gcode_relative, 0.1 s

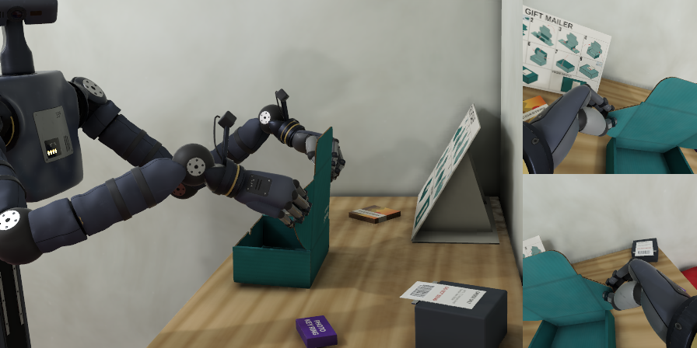R 710 -167 180, 28 76 -59, 94 -34 0, 0, tips 15 39 124, 21 52 125, 4 51 125, -13 50 122, -27 49 109. L 716 141 178, 27 -76 -60, -94 -33 0, 0, tips 14 -39 124, 22 -52 126, 4 -53 124, -13 -51 122, -27 -49 109. Base. Camera 975 -1390 510, -26 94 -21, 97 25 -6

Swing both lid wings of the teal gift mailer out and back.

T1 G91 G1 X-3.7 Y2.8 Z0.4 A0.0 B-0.1 C-3.9 S0.0
T2 G91 G1 X-3.8 Y-2.3 Z0.1 A0.0 B-0.1 C4.1 S0.0
